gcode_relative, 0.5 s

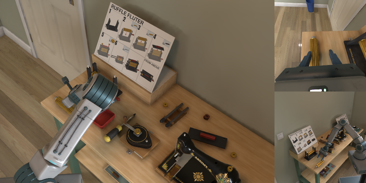R 586 -52 79, 55 35 -76, 67 -73 14, 60. Base. Camera -454 -312 1305, 66 -4 -75, -7 -100 0

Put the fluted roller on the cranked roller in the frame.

G91 G1 X-7.0 Y15.4 Z-6.6 A4.8 B4.0 C1.0 S59.5
